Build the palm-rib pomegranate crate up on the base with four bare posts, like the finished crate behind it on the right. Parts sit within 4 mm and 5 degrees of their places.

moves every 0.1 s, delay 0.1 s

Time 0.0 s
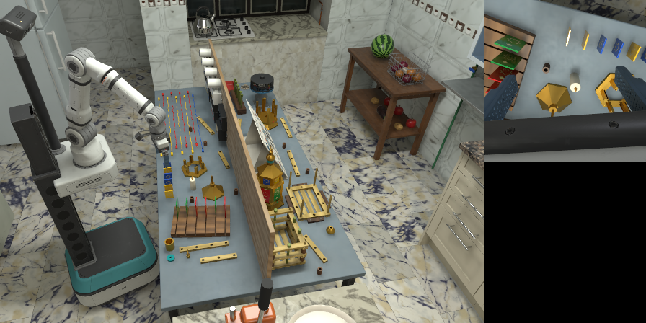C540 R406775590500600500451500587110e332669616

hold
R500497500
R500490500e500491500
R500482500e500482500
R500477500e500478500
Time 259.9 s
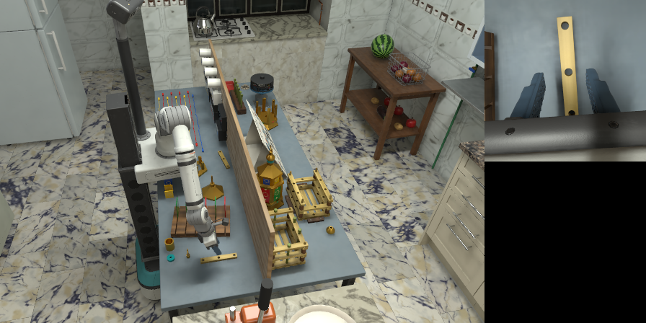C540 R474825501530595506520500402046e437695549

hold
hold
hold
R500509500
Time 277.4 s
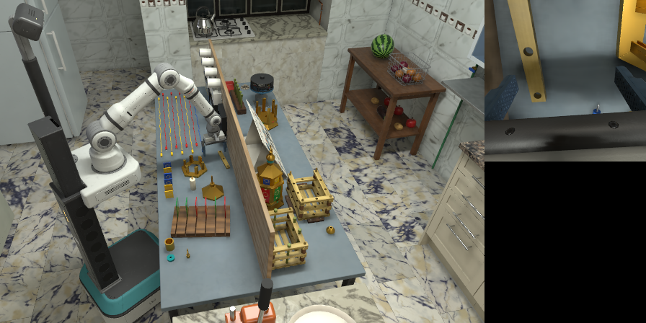C540 R459831671500600500407500463110e413698643

R502520500
R501513500
R500506500
hold
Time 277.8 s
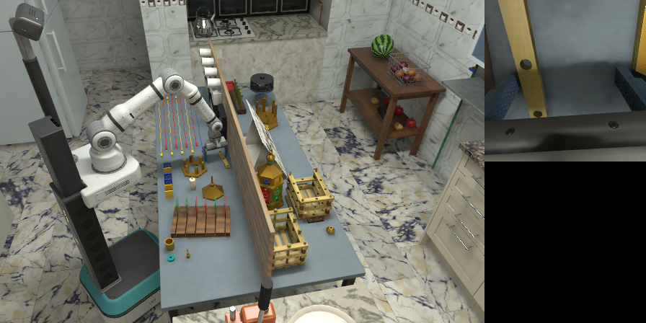C540 R460840671500600500407500464110e416705645

hold
R500500500500500500460
R500500500500500500460
R499500500500500500460
R499500500500500500460
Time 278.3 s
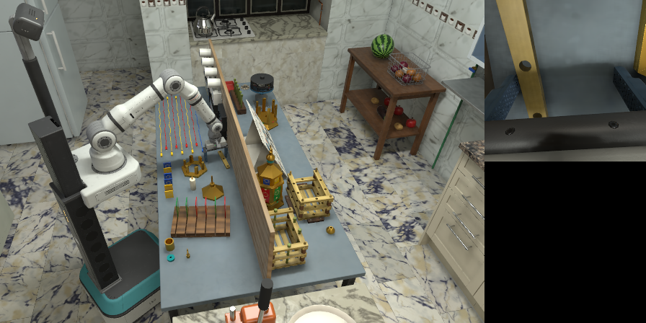C540 R460841671500600500407500464102e416706645

R500499500500500500460
R500499500500500500460
R500500500500500500460
R500500500500500500460
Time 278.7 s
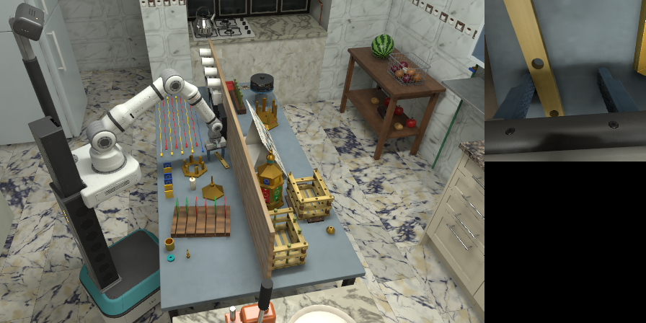C540 R460841672500600500407500464066e416706645

R500500500500500500460
R500500499500500500460
hold
hold
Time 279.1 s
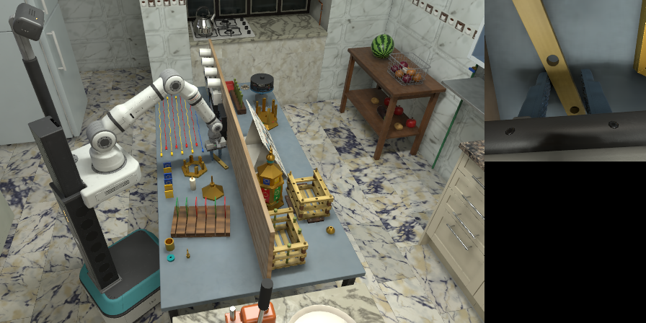C540 R460841671500600500407500464030e416706645

hold
hold
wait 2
R500488500
R499476500500501500500
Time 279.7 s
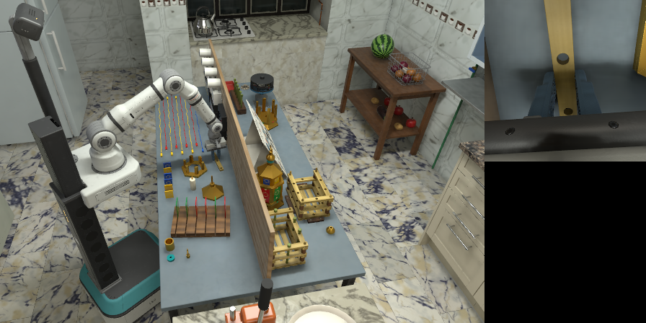C540 R460841671500600500407500464021e416706645

R496465497501505500500
R493458493501512500500
R491451486501523500500
R489447480501532501500
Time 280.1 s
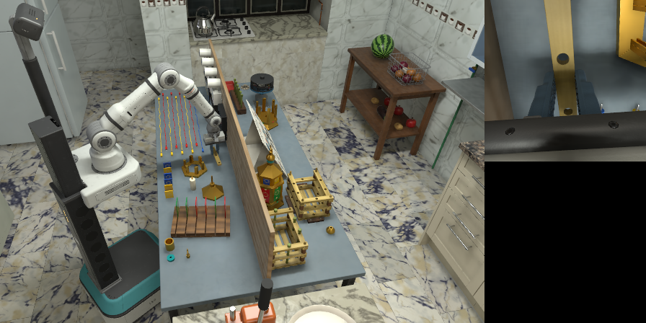C540 R459827670500600501404500472021e411695641

R491448478502537501500
R493451479502538500500
R495453479501539500500
R495454479501539500500
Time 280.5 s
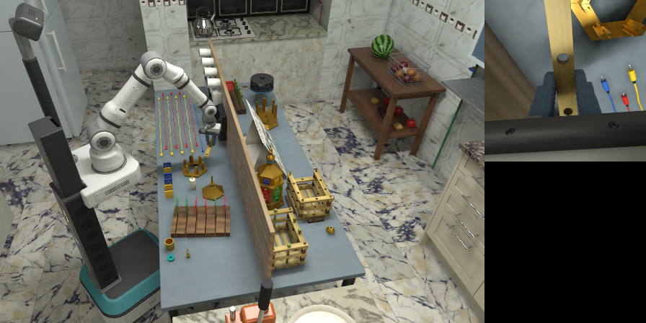C540 R455805661501600504403500524021e400677631

R496455478502539499500
R496456478502538499500
R497456478501538499500
R497456478500539499500
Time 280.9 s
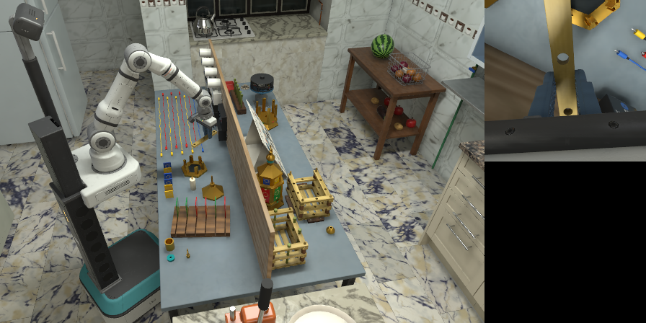C540 R453786652505600505432500573021e388665621

R497455478500539498500
R496455477500539498500
R496454477500539498500
R497453476500539498500
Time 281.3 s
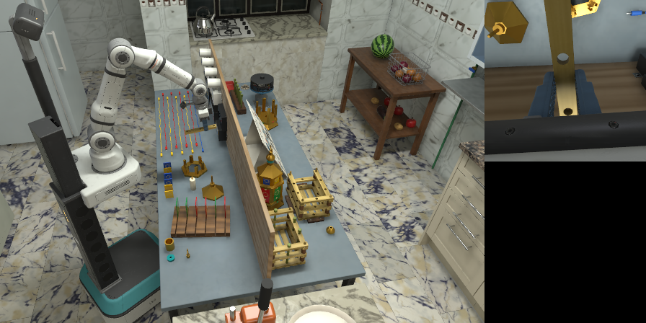C540 R452767642510599502483500599021e374657613

R497452475500537498500
R496453475499534499500
R496458478499526499500
R497465483499517499500
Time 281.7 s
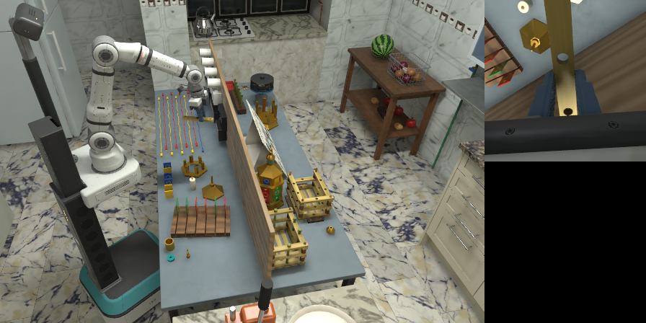C540 R450746631512599496537500593021e362653607

R498475488499509500500
R498484492
R500493496500501500500
R500498499
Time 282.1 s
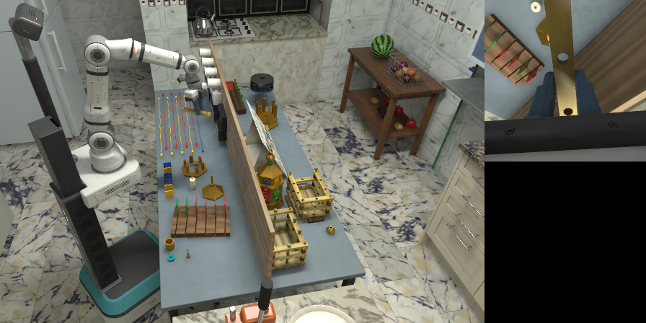C540 R449735625512599493552500585021e357652605

hold
hold
B500500502
B502500507
B504500516
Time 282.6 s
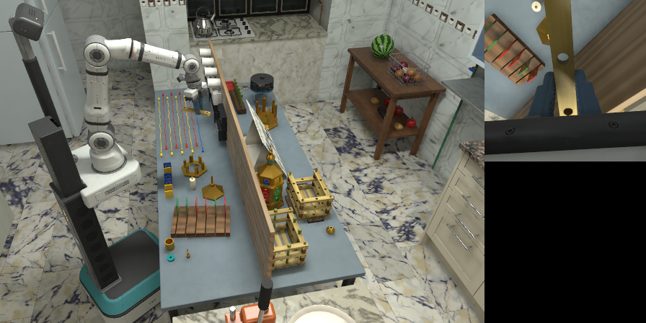C540 R449734625512599493552500585021e356652605

B505500528
R500500501 B507500539
B509501549
R500500502 B512501560
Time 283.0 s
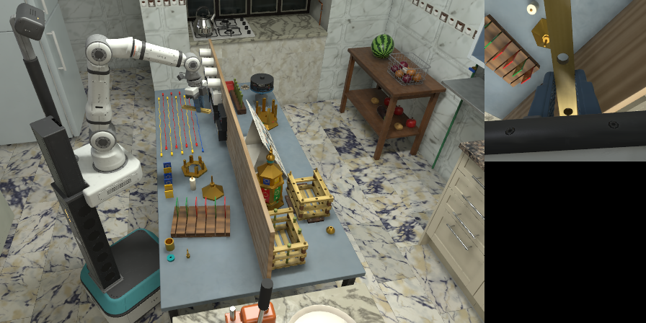C540 R449734632512599493549500587021e357652607

B513501570
B514502580
B515503587
B517504593
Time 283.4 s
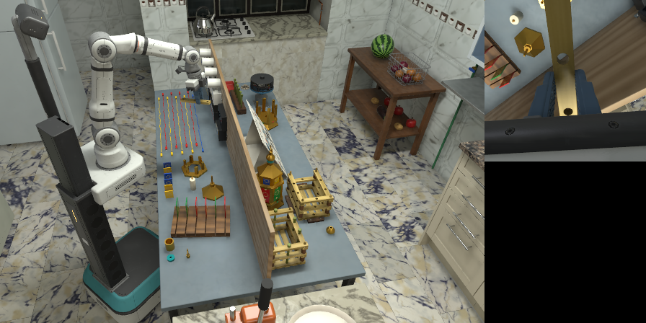C540 R446734652513599495536500593021e359652615

R499500501500499500500 B518505598
B519505602
B520507604
B522509604
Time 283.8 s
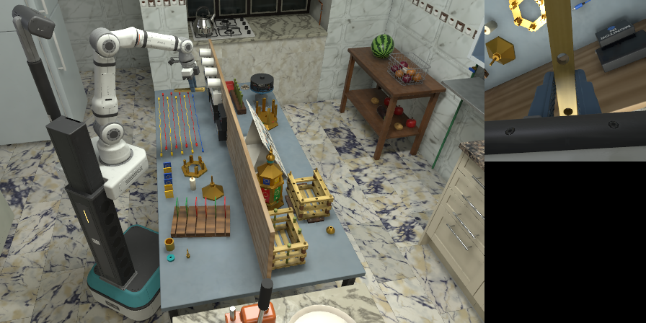C540 R434734681514599498514500599021e358652626

R497500505 B521508597
B518505596
B521511590
B520513585
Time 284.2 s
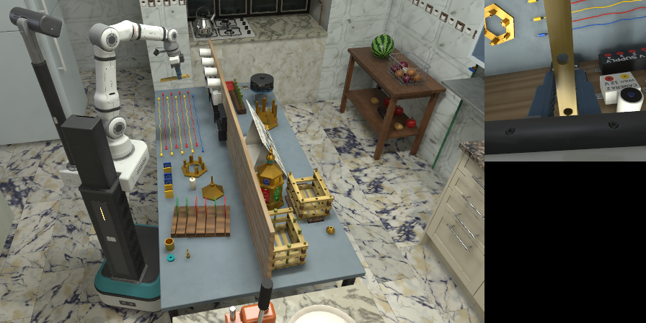C540 R409734717513599503482499598021e350651644

B515508580
B515511578
B517518564
R491502506 B514515563
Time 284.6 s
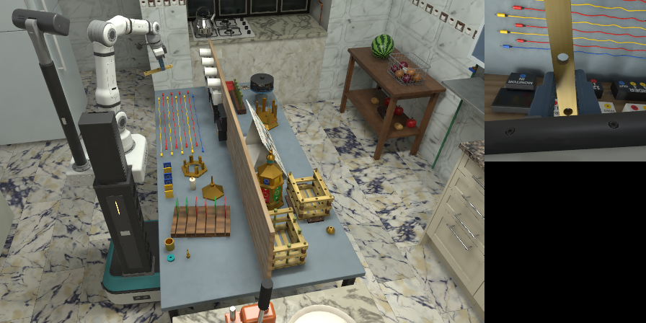C540 R385734737512599506461499592021e346651652

B512514564
B513518556
B512521549
R495501502 B509518546
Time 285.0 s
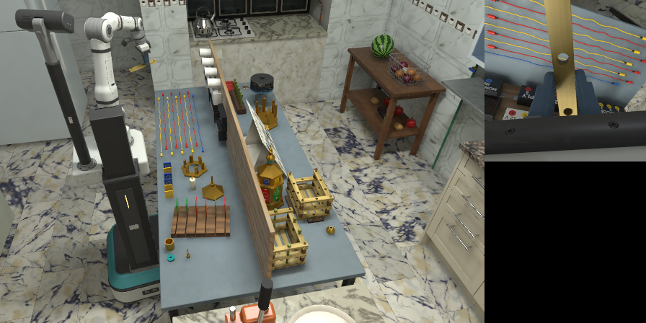C540 R359734752511599508444499583021e338651659

B509519544
B510522533
B508522529
R500500500500501500500 B506521523
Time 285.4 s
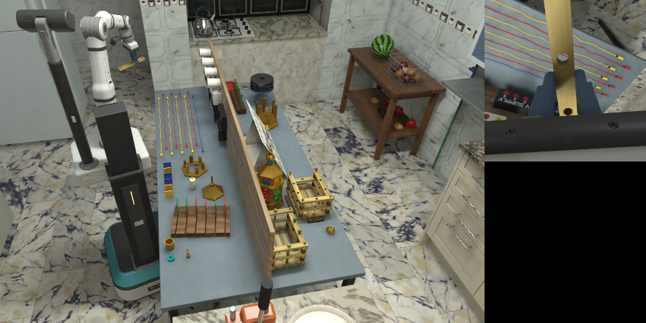C540 R342734757510599509434500575021e334652663

B505522516
hold
B506523507
R501500500 B509523505
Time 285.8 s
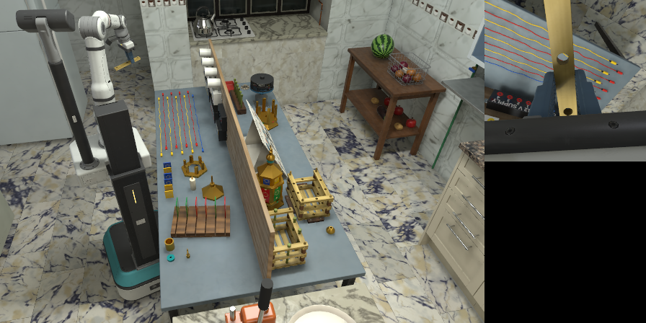C540 R338734758510599510432500574021e333652664

B513523499
B515523490
R500500501 B518522484
B521522480
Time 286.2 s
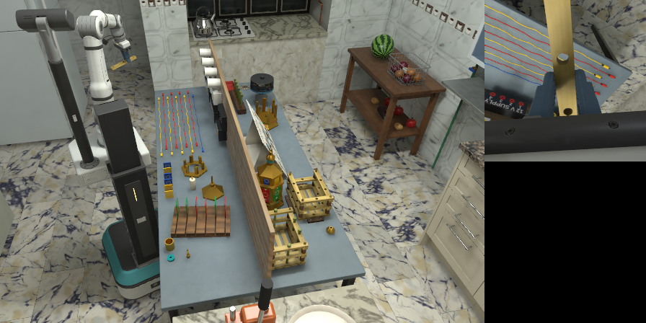C540 R332734761510599510430500571021e330651666

B523522479
B526521477
B529521475
B531520473
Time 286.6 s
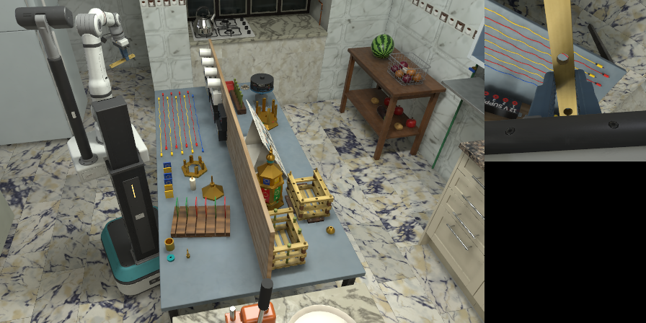C540 R328734768510599510430500571021e326652673

B533520470
R501500500 B536519468
B539518465
B541517462
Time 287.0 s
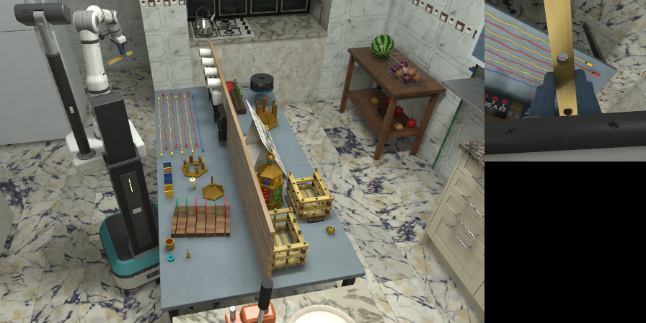C540 R322734779510599510430500571021e320652684

B543516461
B546515460
B548514459
B549512459
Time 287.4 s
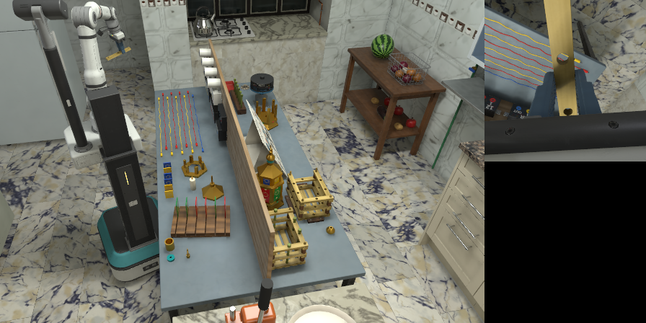C540 R316734793510599510431500572021e312652699

B551511458
B552510457
B553508457
B555507457
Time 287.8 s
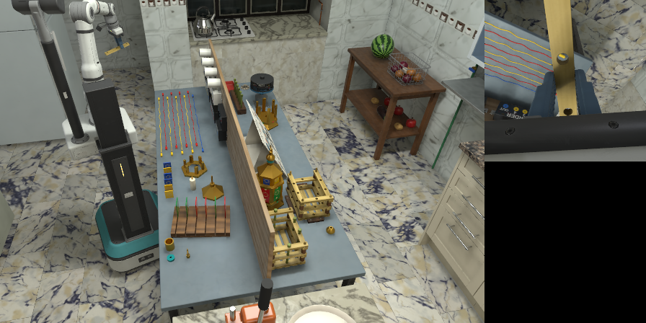C540 R309734813510599510433500574021e301652721

B556505456
B556504456
B556503456
B556501458
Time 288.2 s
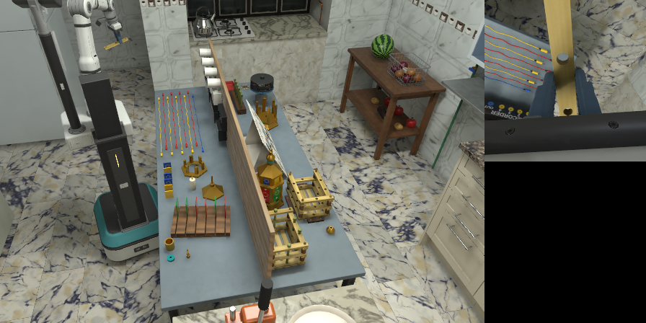C540 R303734831510599509435500576021e294652737

B557500460
B557499463
B557498465
B557497468
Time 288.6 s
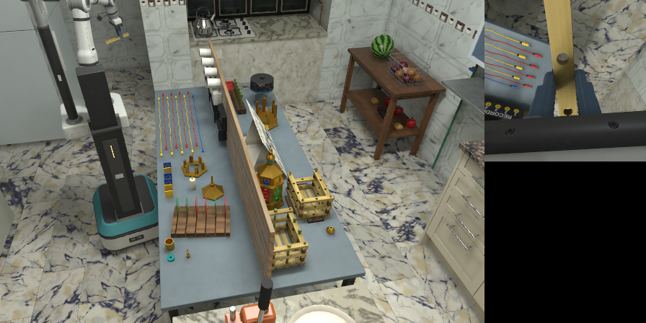C540 R299734852511599509438500579021e286652759

B556496471
B555496474
B554495478
B554494481
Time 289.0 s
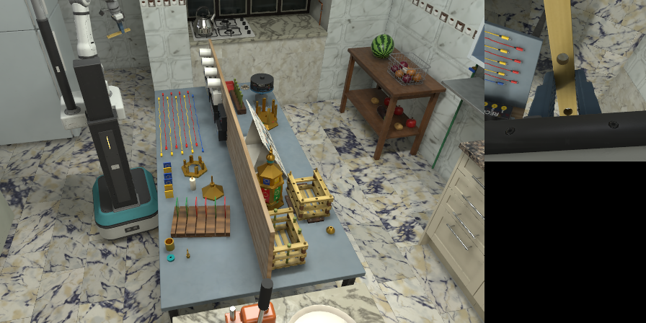C540 R296734874511599508443500582021e279652781

B554494485
B553494489
R499500500 B552495493
B550495497
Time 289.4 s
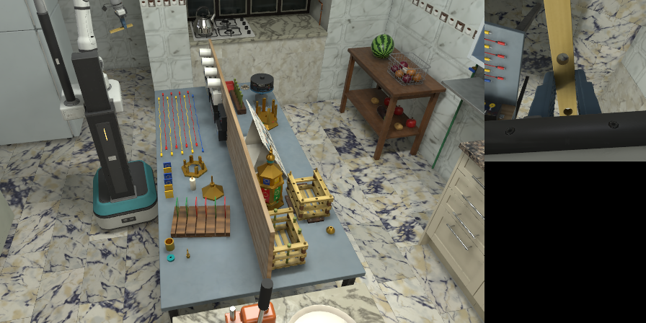C540 R296734898512599507448500585021e271652808

B549495500
B548495502
B547495503
B544495503
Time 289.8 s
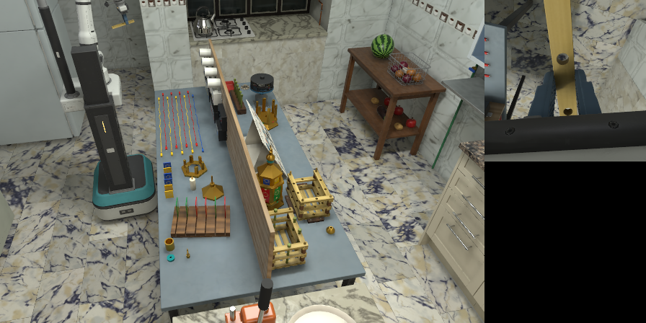C540 R294734915512599507450500587021e268652824

B542496504
B541496504
B539496504
B536496504
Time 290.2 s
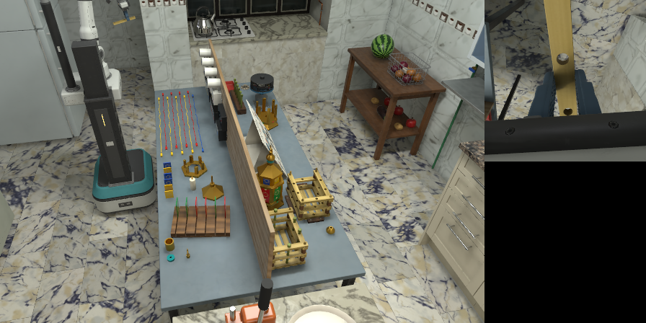C540 R292734932512599507452500588021e264652842

B534496505
B532496505
B529496506
B527496506
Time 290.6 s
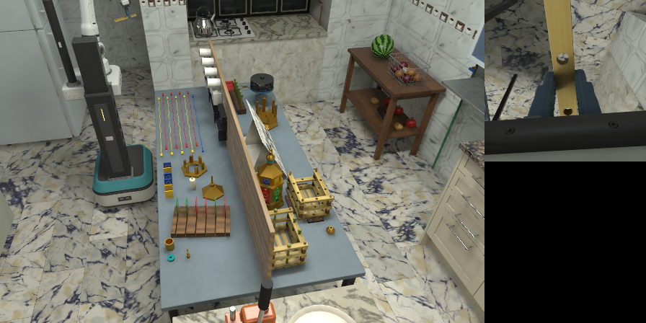C540 R290734946512599507454500589021e261652856

B525496507
B522496507
B519496507
B516496506
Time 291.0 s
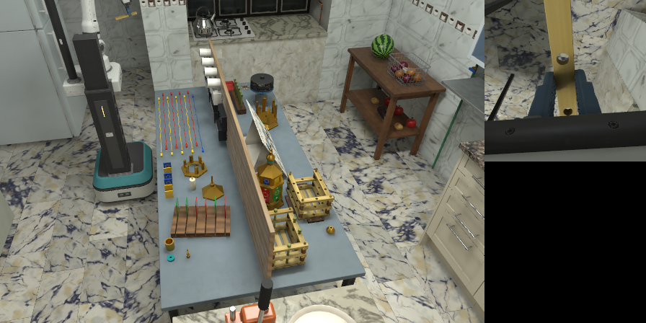C540 R289734957512599507455500589021e258652867

B513496505
B511496504
B508496504
B505496503
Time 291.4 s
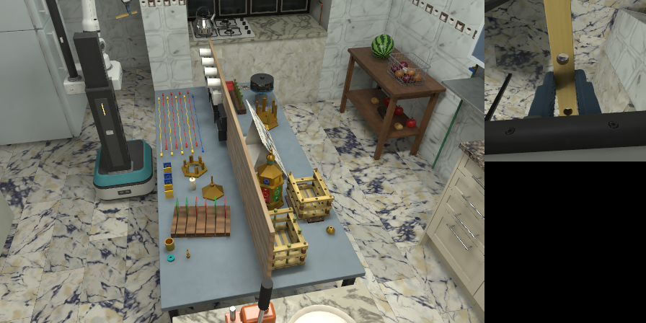C540 R288734962512599507455500589021e257652873

hold
hold
hold
B501500499
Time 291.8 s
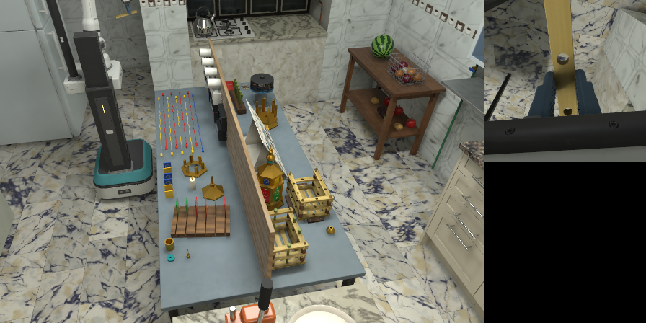C540 R287734964512599507455500589021e257652874

B503500495
B507500488
B511500478
B515500468
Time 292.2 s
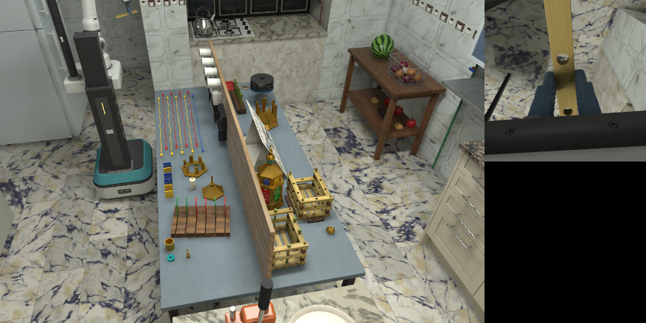C540 R288734965512599507456500590021e257651877

R501500500 B520499460
B524499453
B528499449
B531499442
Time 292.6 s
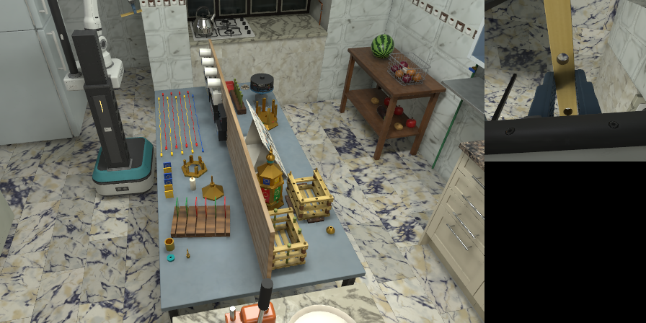C540 R298734969513599506463499593021e259651883

R500500500 B534498434
B537497429
B540497422
R501500499 B543495416
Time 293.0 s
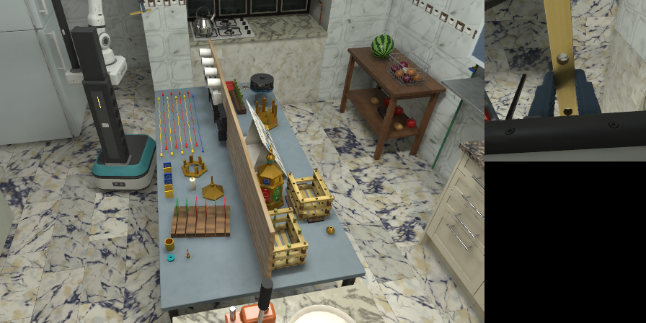C540 R315734976513599503478500597021e263652897

B545494410
B546494406
B547492406
B550489405
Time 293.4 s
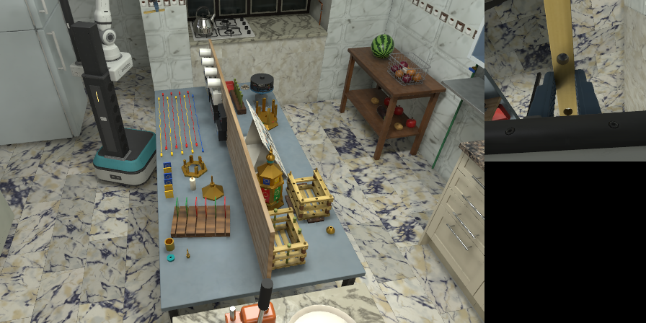C540 R340734979514599500500500600021e271652913

B552488405
B551489405
B552486405
B555482412
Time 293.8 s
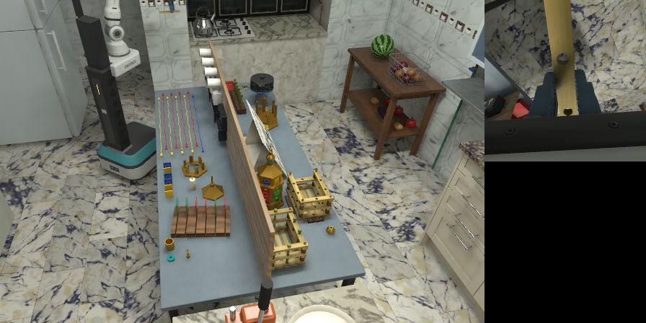C540 R368734974513599496526500596021e285652929

B555483412
B552485411
B554480417
B554477422
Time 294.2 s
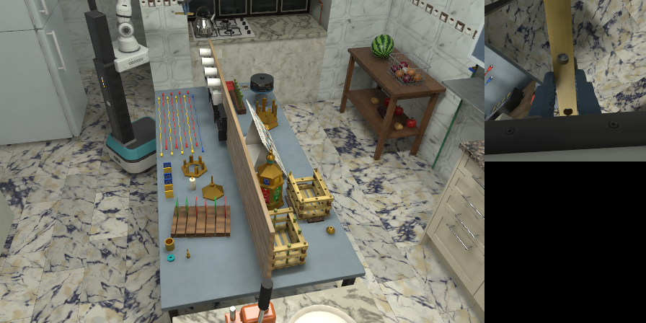C540 R395734963512599493551500586021e304652941

B549480422
B545479423
B545474437
B542473438
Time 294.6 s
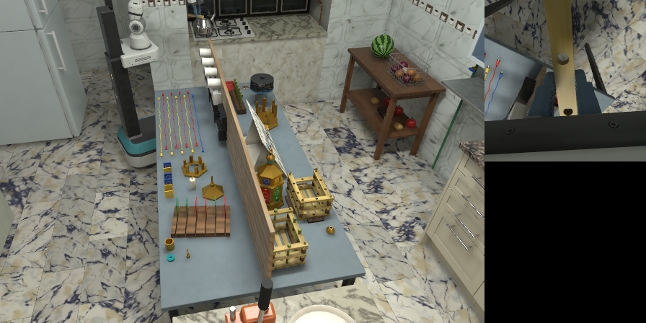C540 R417733949511599491570499571021e324652949

B536475436
B534472443
B532468453
R505502497 B527469454
